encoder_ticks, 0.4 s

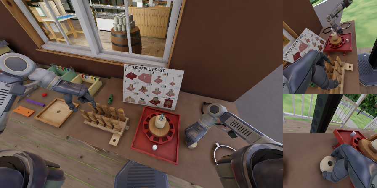R joints 89 68 -109 100 100 -92 -99, 245 -301 33, -16 -7 -98, -44 90 1, 29, tips 15 15 124, 14 75 125, 6 44 67, -10 40 59, -21 40 54. L joints 73 76 -62 101 117 -102 -34, 349 250 275, -24 -6 -97, -26 97 1, 42, tips 15 -8 124, 15 -86 126, 6 -43 74, -10 -40 66, -22 -39 60. Torso joints 563. Base. Camera 110 -2 641, 65 -2 -76, -2 -100 0
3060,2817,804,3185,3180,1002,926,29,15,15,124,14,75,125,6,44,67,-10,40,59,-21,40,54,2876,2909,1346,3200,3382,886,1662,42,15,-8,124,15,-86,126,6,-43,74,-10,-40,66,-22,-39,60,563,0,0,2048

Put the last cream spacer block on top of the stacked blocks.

3052,2874,893,3264,3273,988,1064,15,16,36,121,17,55,120,7,45,63,-10,42,56,-21,41,51,2876,2909,1346,3200,3382,886,1661,42,15,-8,124,15,-86,126,6,-43,73,-10,-40,66,-21,-39,60,563,0,0,2048
